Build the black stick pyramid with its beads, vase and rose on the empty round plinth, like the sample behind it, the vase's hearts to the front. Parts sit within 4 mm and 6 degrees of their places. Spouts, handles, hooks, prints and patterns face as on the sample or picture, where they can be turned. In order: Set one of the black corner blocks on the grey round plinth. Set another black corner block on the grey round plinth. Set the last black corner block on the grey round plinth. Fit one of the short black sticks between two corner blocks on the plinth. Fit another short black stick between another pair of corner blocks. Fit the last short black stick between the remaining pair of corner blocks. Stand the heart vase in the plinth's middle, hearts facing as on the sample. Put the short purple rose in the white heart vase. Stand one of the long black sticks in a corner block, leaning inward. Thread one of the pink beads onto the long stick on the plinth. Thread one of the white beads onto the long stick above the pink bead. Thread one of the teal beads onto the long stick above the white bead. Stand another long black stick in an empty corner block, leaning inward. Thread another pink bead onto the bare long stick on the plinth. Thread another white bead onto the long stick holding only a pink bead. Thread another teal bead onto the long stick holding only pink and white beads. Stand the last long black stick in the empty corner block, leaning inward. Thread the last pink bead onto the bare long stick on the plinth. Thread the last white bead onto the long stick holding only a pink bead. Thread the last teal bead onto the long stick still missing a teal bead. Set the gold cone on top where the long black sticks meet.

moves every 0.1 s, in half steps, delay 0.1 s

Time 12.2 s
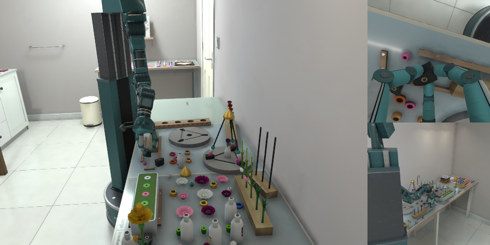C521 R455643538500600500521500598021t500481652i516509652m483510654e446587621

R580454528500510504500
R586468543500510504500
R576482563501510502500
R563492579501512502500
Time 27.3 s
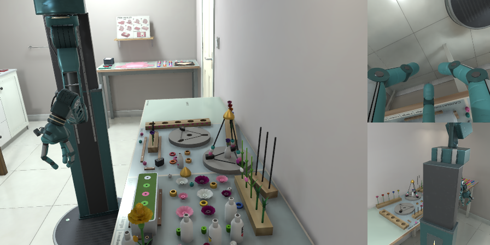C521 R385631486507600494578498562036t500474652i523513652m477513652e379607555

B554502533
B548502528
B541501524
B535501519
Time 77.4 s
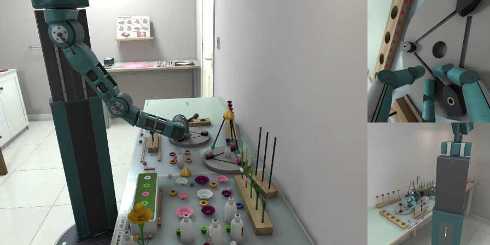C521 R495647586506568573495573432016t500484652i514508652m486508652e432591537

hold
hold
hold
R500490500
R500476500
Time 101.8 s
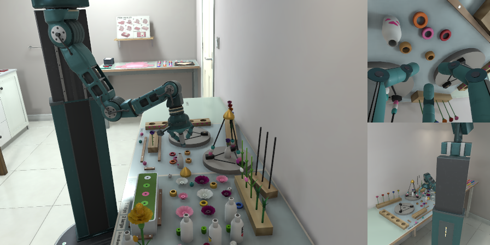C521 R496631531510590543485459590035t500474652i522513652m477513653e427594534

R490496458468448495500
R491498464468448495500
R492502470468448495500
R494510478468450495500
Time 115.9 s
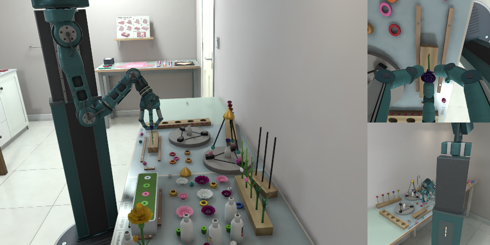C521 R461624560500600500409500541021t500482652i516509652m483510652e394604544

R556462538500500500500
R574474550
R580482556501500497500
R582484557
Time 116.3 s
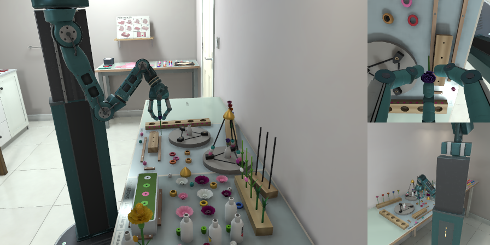C521 R473616568500600500409500541020t500483652i516509652m483510651e409601552

R581482558
R581482558501500497500
R581484558
R579482554
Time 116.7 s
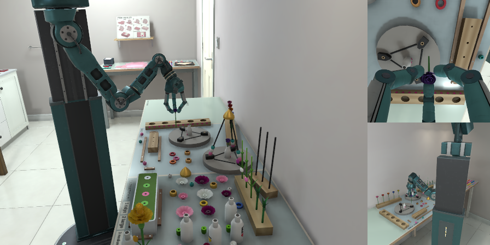C521 R491612581501600500409501541019t500483652i515509652m483510651e424593561

R571484549
R551494538
R532504524
hold
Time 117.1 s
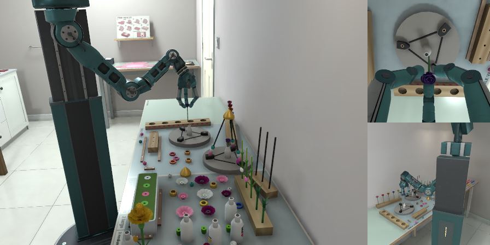C521 R505610591501600500409501541019t500483652i515509652m483510651e436584568

R503502501
R500500500
hold
R500502500
R501512497497502502500
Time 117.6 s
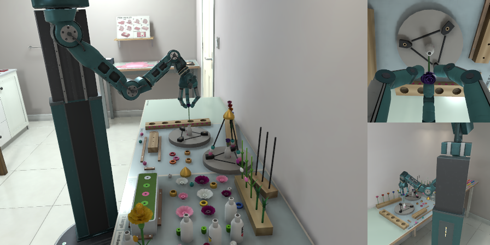C521 R506611591502600501409501541019t500483652i515509652m483510651e437583569

R501522497496502505500
R502534499
R500542500
R499548498
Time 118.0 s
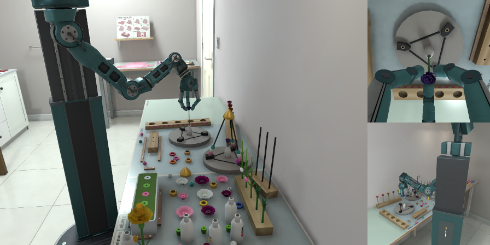C521 R506615591500600499409500542019t500483652i515509652m483510651e437583569

R499548498
R499548498
R500542500
R500530500
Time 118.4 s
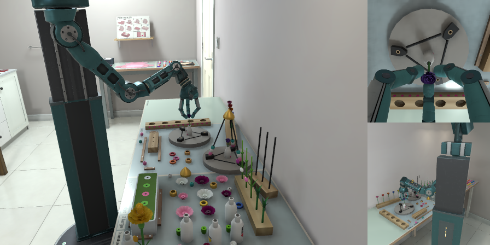C521 R506626591500600499409500542019t500483652i515509652m483510651e434585568

R498516501
R500506500
R500504500
hold
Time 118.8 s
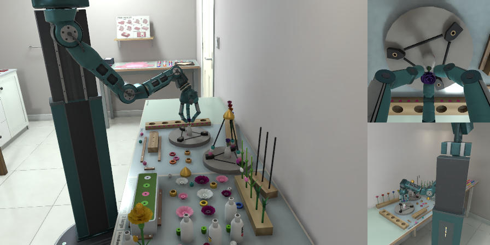C521 R506630591500600499409500542019t500483652i515509652m483510651e434586567

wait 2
Rt500501500i499500500m501499500
Rt500501500m501500500
Rt500499500i501501500m499500500
Rt500498500i502501500m499501500
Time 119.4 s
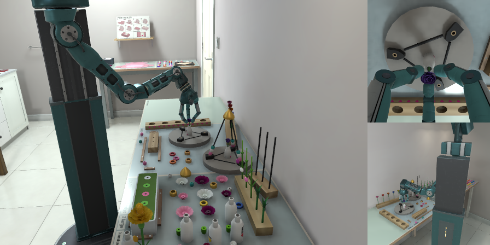C521 R506631591500600499409500542020t500483652i516509652m483510652e434586567

Rt500497500i502501500m498501500
Rt500497500i503502500m497502500
Rt500495500i504502500m497502500
hold
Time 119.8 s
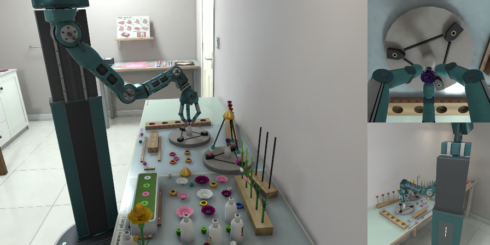C521 R506631591500600499409500542026t500479652i518511652m481511652e434586567

Rt500496500i503502500
hold
hold
Rm499500501
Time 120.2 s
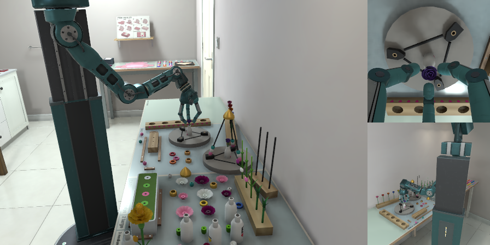C521 R506631591500600499409500542033t500475652i522512652m479512652e434586567

hold
hold
hold
R499500498500492500500
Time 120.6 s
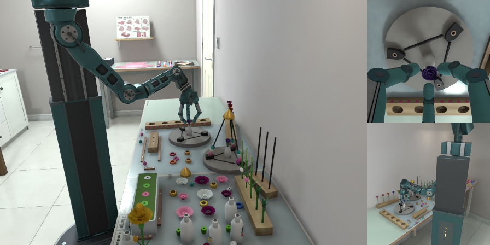C521 R506631591500600499409500542034t500475652i522513652m478513653e434586567

R499500498500486500500
R499498498500482500500
R499498498502480499500
R498500497502478499500
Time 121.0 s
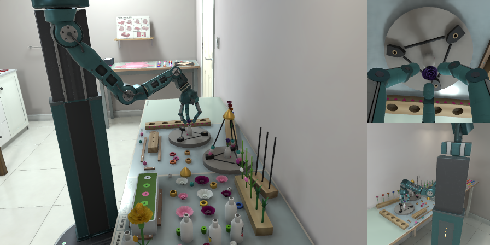C521 R506630591500600499405500532034t500475652i522513652m478513653e433587566

R500500496502478499500
R501500497501480502500
R502500499500478500500
R502500499500478500500
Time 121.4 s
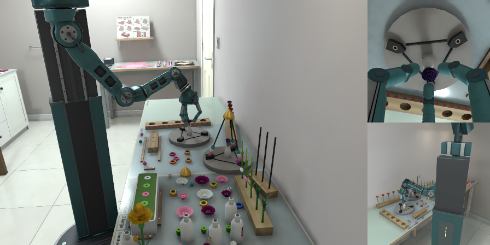C521 R506630590500600500401500516034t500475652i522513652m478513653e431588564

R501500497500478500500
R502500499500480500500
R502500499500480500500
R502500499500478500500
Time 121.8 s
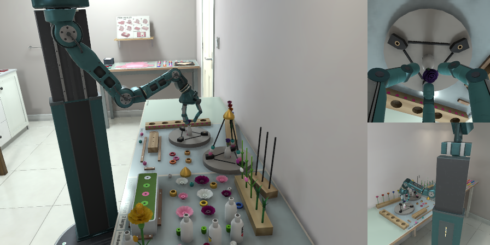C521 R506631590500600500400500500034t500475652i522513652m478513653e431589562

R503500501500480500500
R503500505500484500500
R503498510500490500500
R502498512
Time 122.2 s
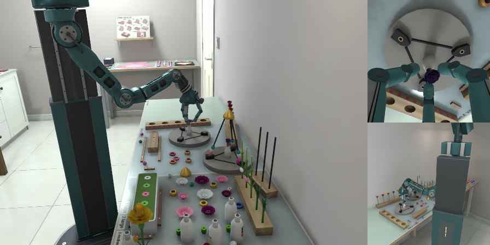C521 R507631590500600499401500486034t500475652i522513652m478513653e431589561

R502500512
R501500511
R500500509
hold
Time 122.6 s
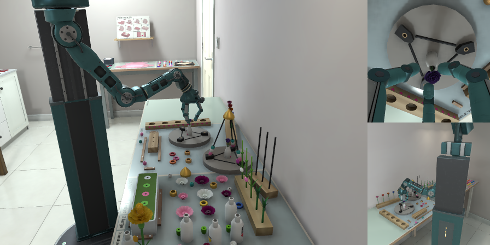C521 R507630593500600499401500485034t500475652i522513652m478513653e432589563

R501500502
hold
hold
R497494495
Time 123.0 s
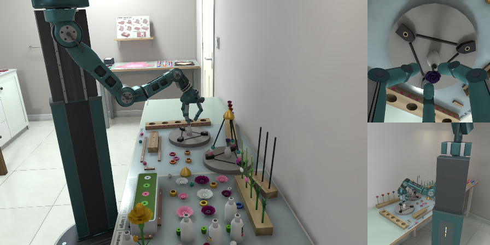C521 R507631594500600499401500485034t500475652i522513652m478513653e432588563

R497484490
R498466492
R502450495500502500500
R503444480501514502500
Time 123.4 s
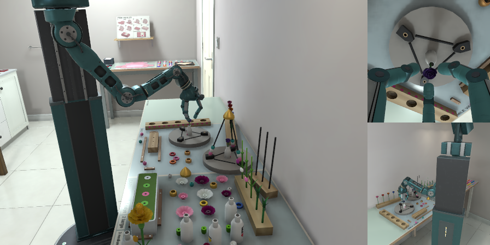C521 R507625592500600500401500486034t500475652i522513652m478513653e432588563

R503446457503526501500
R503454436500532500500
R503462420500534500500
R504468413501536502500
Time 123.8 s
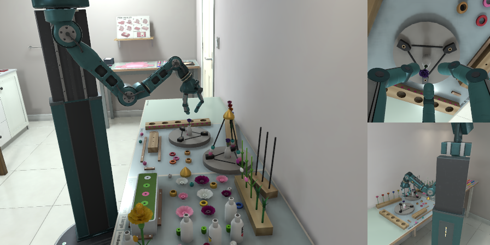C521 R508614582500600501400500505034t500475652i522513652m478513653e435587561

R504470413499536503500
R503468416498536501500
R501468417500536500500
R500468415500536500500
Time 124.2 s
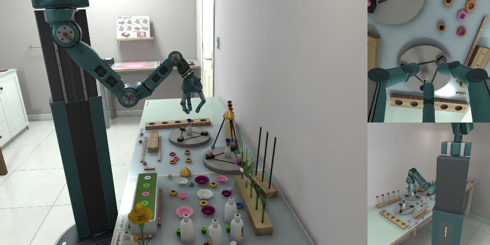C521 R508608563500600501405500532034t500475652i522513652m478513653e438586555

R499466413500536500500
R498468414500536500500
R496468415498536501500
R496468415498536501500
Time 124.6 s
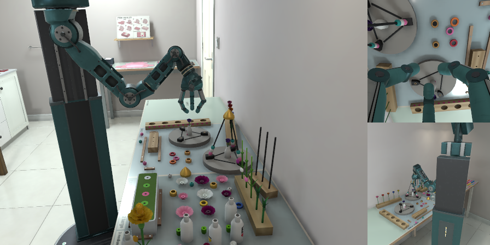C521 R508601544501600502418499557034t500475652i522513652m478513653e442585548

R496468415500536500500
R494468416500534500500
R491468415499534498500
R491468415499536498500
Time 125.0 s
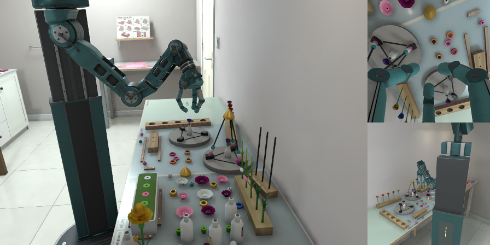C521 R507593525501600502436499577034t500475652i522513652m478513653e446581540

R490466416500536500500
R489466419500534500500
R490470425500532500500
R494478444499524498500
